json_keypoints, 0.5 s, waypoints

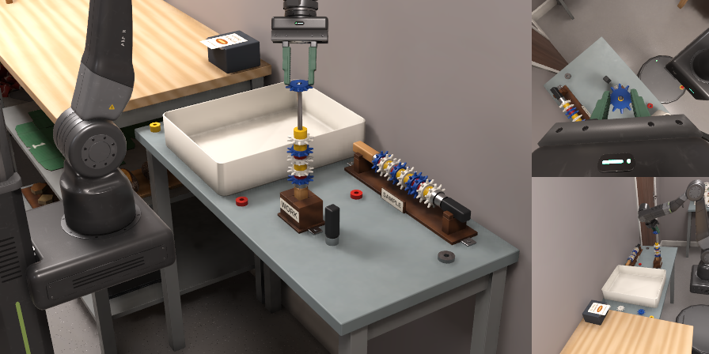R 455 -157 332, -28 -38 -88, -80 60 0, 36. Base. Camera -380 -1478 979, 43 76 -49, 86 -51 -4
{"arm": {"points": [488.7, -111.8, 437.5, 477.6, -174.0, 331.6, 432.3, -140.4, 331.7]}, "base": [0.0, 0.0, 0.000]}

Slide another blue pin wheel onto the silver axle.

{"arm": {"points": [487.8, -113.2, 410.7, 472.8, -172.4, 304.8, 435.4, -144.7, 304.8]}, "base": [0.1, 0.0, 0.000]}
